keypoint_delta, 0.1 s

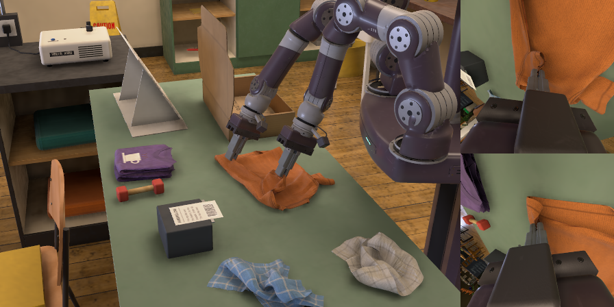R -4 780 1469, -43 88 -21, 75 48 46, 3. L 136 763 1342, -42 88 -22, 83 47 30, 3. Base. Camera 815, 0 47 89, 100 1 0

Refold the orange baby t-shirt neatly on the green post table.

R504508501493496497499501501 L507519503499501500492496498 B500500500
